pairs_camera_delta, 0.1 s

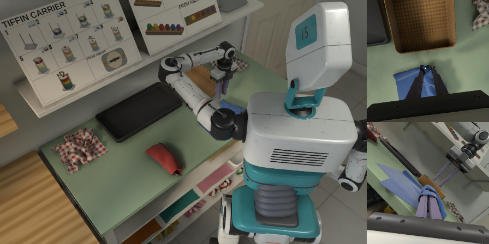R 267 -32 1563, -76 -49 42, 53 -85 -2, 6. L 185 -138 1578, 0 67 74, 76 -48 44, 30. Base. Camera 1942, 0 -67 -74

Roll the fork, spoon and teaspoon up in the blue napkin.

R: position x=+0 y=+0 z=+0 rotation rx=+2.8 ry=+1.6 rz=-1.5 grip=-1 | L: position x=+0 y=+0 z=+0 | base forward=+0 left=+0 turn_left=+0.0
